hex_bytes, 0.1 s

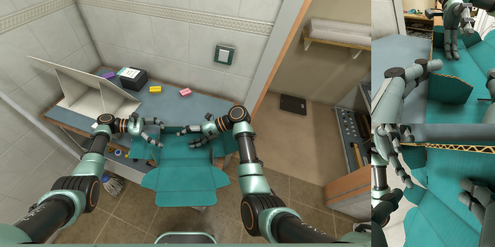R 2 592 379, -84 54 -8, 54 84 6, 83, tips 0 -54 145, 12 46 147, -12 46 147. L -100 589 436, 99 16 3, 3 2 -100, 74, tips 0 88 138, 12 5 137, -12 -11 148. Base. Head 0 52. Camera 658, 0 79 62, 100 0 0

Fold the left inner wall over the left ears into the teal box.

8008008008008008003778008008008008138038008137F681A7FD7FB80080080072C8008008008008597C18007C481B800800800800800
